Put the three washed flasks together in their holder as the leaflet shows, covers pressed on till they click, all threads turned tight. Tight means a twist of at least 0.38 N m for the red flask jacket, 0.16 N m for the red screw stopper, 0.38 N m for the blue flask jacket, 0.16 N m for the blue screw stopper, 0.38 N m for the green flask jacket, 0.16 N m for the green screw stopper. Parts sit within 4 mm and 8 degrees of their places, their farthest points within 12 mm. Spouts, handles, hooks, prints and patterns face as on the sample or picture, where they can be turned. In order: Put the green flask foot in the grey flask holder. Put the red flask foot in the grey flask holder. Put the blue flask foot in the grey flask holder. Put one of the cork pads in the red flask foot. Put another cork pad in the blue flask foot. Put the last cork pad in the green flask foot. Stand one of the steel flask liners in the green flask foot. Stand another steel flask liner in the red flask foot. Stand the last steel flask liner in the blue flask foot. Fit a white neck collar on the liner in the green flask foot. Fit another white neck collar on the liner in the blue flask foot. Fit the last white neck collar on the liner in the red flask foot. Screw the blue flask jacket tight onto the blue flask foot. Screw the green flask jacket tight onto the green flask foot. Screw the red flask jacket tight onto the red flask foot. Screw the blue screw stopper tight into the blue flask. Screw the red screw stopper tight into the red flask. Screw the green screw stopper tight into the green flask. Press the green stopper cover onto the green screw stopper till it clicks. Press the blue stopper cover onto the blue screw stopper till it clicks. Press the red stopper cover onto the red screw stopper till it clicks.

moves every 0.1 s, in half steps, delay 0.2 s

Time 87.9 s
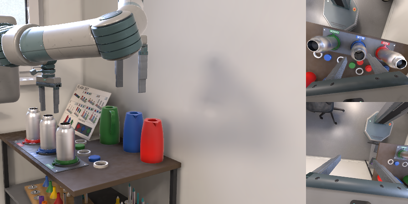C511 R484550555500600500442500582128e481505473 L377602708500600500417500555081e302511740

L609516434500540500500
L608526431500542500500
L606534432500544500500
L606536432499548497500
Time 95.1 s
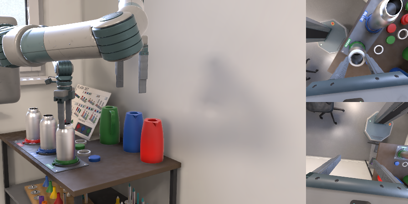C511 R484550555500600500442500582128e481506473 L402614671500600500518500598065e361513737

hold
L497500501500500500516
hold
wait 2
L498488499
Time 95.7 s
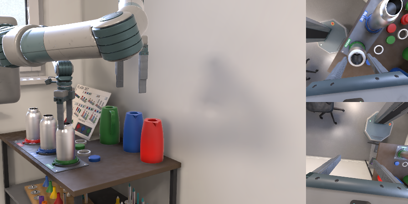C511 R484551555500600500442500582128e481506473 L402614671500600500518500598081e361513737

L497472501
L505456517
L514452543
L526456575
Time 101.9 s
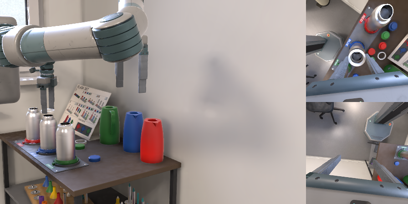C511 R484550555500600500442500582128e481506474 L372605711500600500519500598066e296513738

L498524499501500498500
L498522499
L498522499
L498520499
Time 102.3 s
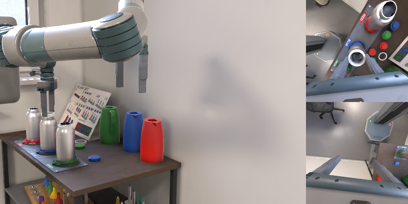C511 R484550555500600500442500582128e481506474 L372610711500600500519500598066e297514739

L498516499
L498510499
hold
hold
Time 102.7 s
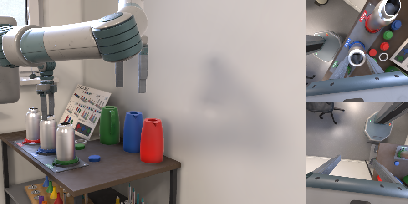C511 R484550555500600500442500582128e481506474 L372613711500600500519500598066e297515739

hold
L498500499500500500515
hold
hold
hold
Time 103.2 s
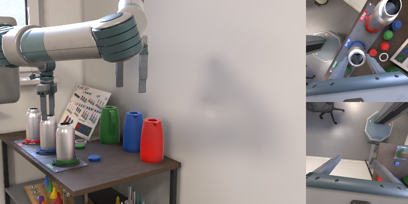C511 R484550555500600500442500582128e481506474 L372614711500600500519500598081e298515739

L501488498
L500472500
L507454509500496500500
L518444526500490500500
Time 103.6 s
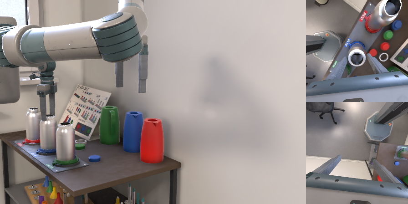C511 R484550555500600500442500582128e481506474 L372612711500600500519500598081e297515739

L536452552500482500500
L555472578500476500500
L566496592500470500500
L574510600500466500500
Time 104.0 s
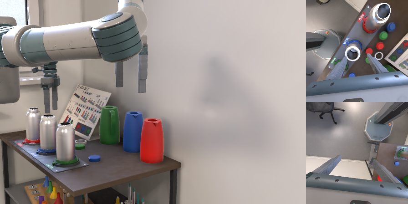C511 R484550555500600500442500582128e481506474 L377604718500600500510500600081e299512739

L572522599500462500500e574494514
Re498490499 L571530598503460499500
L566544594503460499500
L562560587503460499500
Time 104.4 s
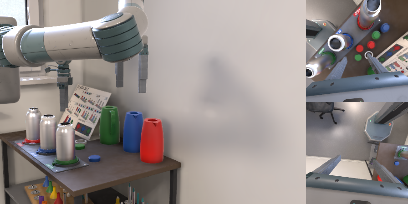C511 R484551555500600500442500582128e481506474 L390608736500600499488501599081e310511742

L554578575503460499500
L544596561503460499500
L530610545503460499500
L518620528503462499500
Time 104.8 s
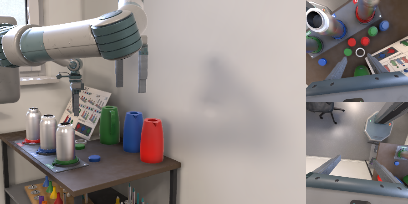C511 R484550555500600500442500582128e481505473 L401620750500600499464501593081e324516743

L508620514503468499500e549560494
L501610504503472499500e547556494
L498592499501478498500e539546493
L496570499501484498500e524540494
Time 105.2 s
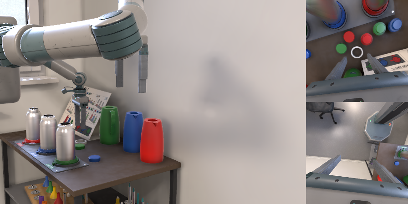C511 R484550555500600500442500582128e481505473 L403640754500600500446500584081e333526742

L499546497501490498500e515528495
hold
hold
hold
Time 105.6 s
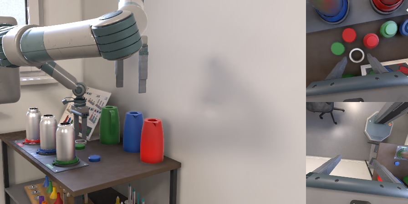C511 R484551555500600500442500582128e481505473 L403651754500600500439500579081e336531742

hold
L498510499
L498522499
L498532499
L500532500
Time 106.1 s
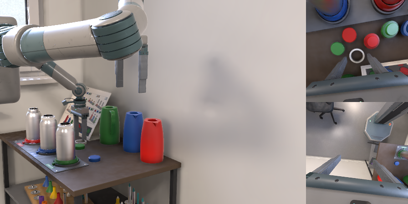C511 R484550555500600500442500582128e481505473 L403652754500600500439500579081e337533741

L498528499
L498518499
L498510499
hold
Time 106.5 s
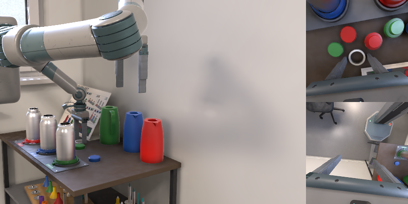C511 R484550555500600500442500582128e481505473 L403657754500600500439500579081e338536741

hold
hold
L498498499500500500460
L498498499500500500460
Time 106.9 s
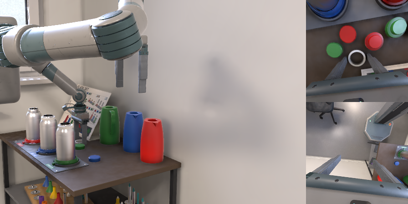C511 R484550555500600500442500582128e481505473 L403658754500600500439500579081e339536741

L498498499500500500460
L499498497500500500490
L499496497500500500490
L499480497500500500490
L496460499
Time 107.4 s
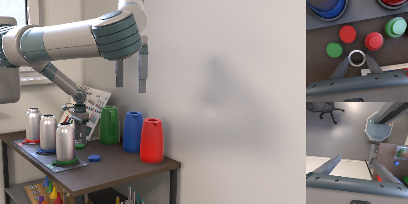C511 R484550555500600500442500582128e481505473 L403658754500600500439500579065e339536741

L490432498e478458509
L481410499
L467394498
L450388497
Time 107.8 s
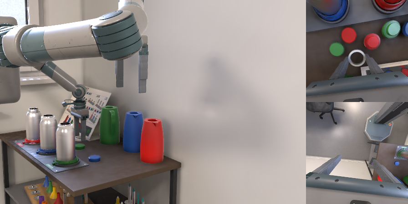C511 R484550555500600500442500582128e481505473 L402648753500600500439500579065e334530742

L432390494
L419394494e401448498
L407404493
L401410491
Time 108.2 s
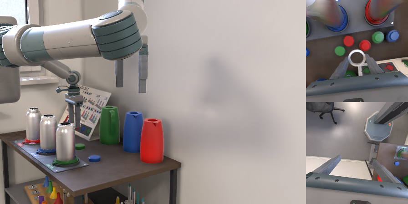C511 R484550555500600500442500582128e481505473 L392629753501600501439500579065e318520743

L395418491
L393422491
L390426492499500502500
L388428491
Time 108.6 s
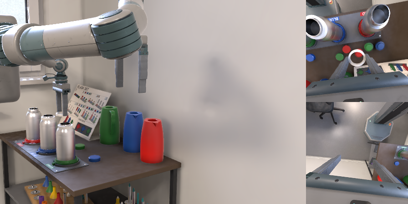C511 R484550555500600500442500582128e481505473 L375614752501600500439500579065e296515739

L384432492
L384440492
L388464491e400524440
L403490492e420528445
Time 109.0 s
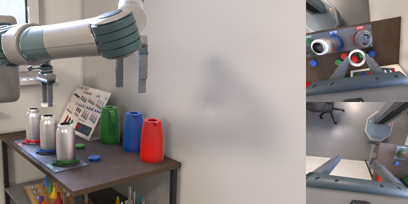C511 R484550555500600500442500582128e481505473 L355603751501600500439500580065e274517729

L432516494
L461528496
L484524498
hold
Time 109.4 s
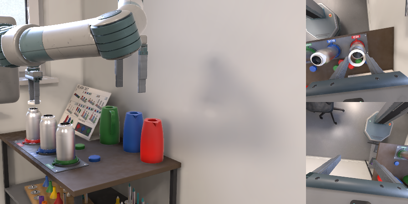C511 R484550555500600500442500582128e481505473 L341603750500600500439500580065e262521722

hold
hold
hold
hold
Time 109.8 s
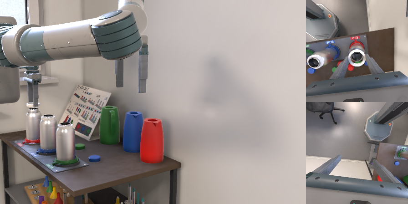C511 R484550555500600500442500582128e481505473 L341605750500600500439500580065e262521721

L499510497
L499522497
L499528497
L499524497
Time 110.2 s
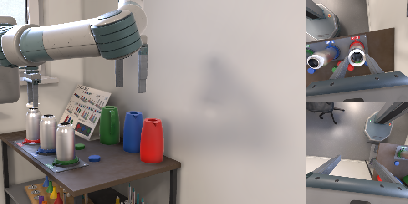C511 R484550555500600500442500582128e481505473 L341607750500600500439500579065e262521722

L499522497
L499522497
L499520497
L499516497
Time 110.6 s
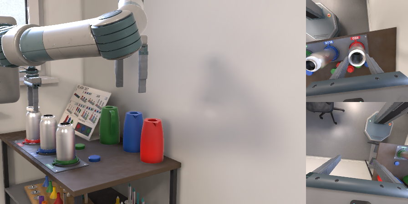C511 R484550555500600500442500582128e481505473 L341611750500600500439500580065e263520722

hold
hold
L498500499
hold
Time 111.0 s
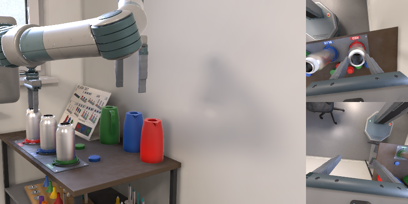C511 R484550555500600500442500582128e481505473 L341614749500600500439500580065e264520723

hold
L498498499500500500540
L498498499500500500540
L498498499500500500540
L501498498500500500515
hold
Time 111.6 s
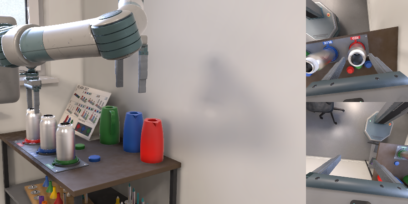C511 R484550555500600500442500582128e481505473 L341614750500600500439500580105e264520723

hold
L499496497
L499480497
L503462497
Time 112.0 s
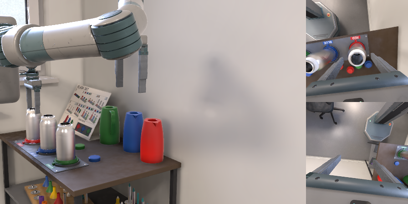C511 R484550555500600500442500582128e481505473 L341614750500600500439500580110e264520723

L525444494500496500500
L552438491500492500500
L588448487500486500500
L614464484500482500500
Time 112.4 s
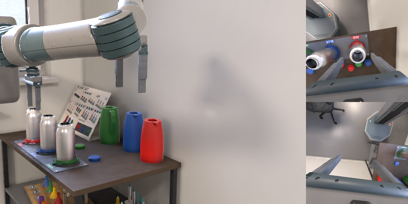C511 R484550555500600500442500582128e481505473 L344606749500600500438500578110e265519724

L628480481500480500500
L633488479500478500500e627466559
L634494477500476500500e636466554
L633496479500476500500e638466546
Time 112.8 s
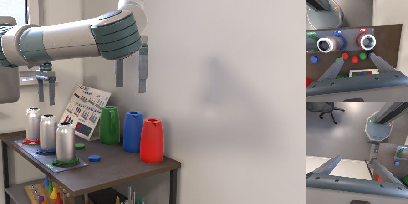C511 R484550555500600500442500582128e481505473 L366601746500600500429500571110e283515734

L633498479501474498500
L633498479501474498500
L633498479501474498500
L633500479501474498500
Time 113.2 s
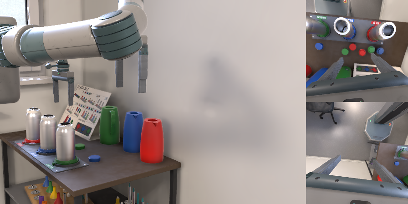C511 R484550555500600500442500582128e481505473 L389601743500600500419500559110e308510741

L635498479501472498500
L633500479500472500500e644496497
L635498481501472498500e640494490
L633498480501474498500e637496482
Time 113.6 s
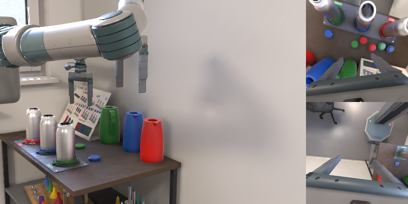C511 R484550555500600500442500582128e481505473 L413601740499600500410499544110e332509743

L633498480501474498500
L633498479501474498500
L633500480501476498500
L633500480501476498500
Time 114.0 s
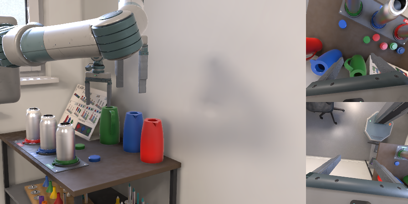C511 R484551555500600500442500582128e481505473 L437601736499600500404499529110e356509739

L633500480501478498500e634520442
L631502480501478498500e635520432
L621502483503482499500
L607504486503484499500
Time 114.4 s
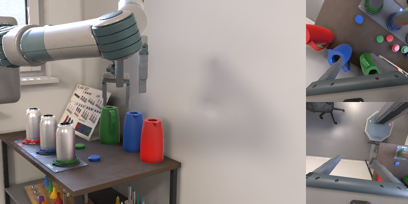C511 R484551555500600500442500582128e481505473 L461602733499600499401499515110e379512730

L581506489503488499500
L558508493
L529506496501496498500
hold
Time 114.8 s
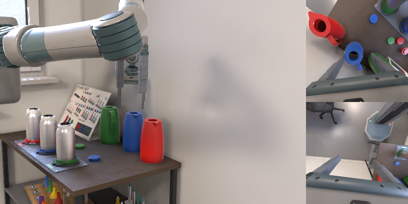C511 R485551554500600500442500582128e481505473 L477603730499600500400499507110e395516718

L500498500
L497498501501500498500
hold
L497500501
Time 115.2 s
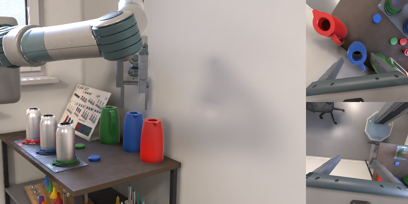C511 R484550555500600500442500582128e481505473 L479604730499600500400499506110e397517717

L496510501
L495522502
L495540502
L495552502
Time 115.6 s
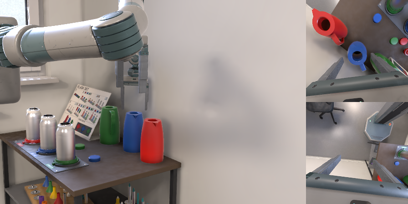C511 R485551554500600500442500582128e481505473 L479605730500600500400500506110e397518717

L496550501
L496536501
L496520499501500498500
hold
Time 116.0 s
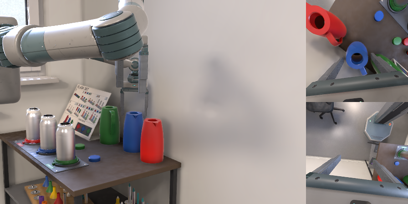C511 R485551555500600500442500582128e481505473 L479614731499600500400499506110e398524716

hold
hold
hold
L497498501
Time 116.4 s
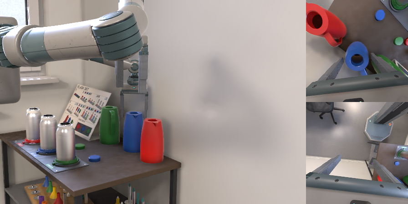C511 R484551555500600500442500582128e481505473 L479615730500600500400500506110e397524716

hold
L496498501500500500460
L496498501500500500460
L496498501500500500460
L496498501500500500490
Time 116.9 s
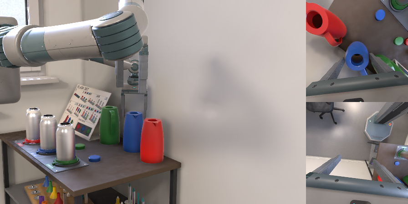C511 R485551555500600500442500582128e481505473 L479615731500600500400500506093e397524716

L496488501500500500490
L496472501500500500490e508484496
L497444501500498500500e503466499
L498418499500496500500e502452501
L498394499500492500500e495444502
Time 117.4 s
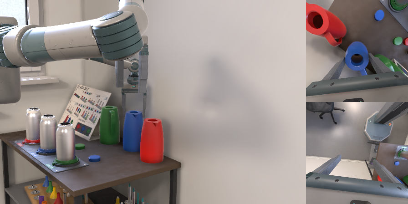C511 R485551555500600500442500582128e481505473 L479611731500600500400500506093e397521717

L496380499500490500500e495438502
L494370498500490500500e493434502
L490368498500488500500e491432501
L475372497500488500500e478430509
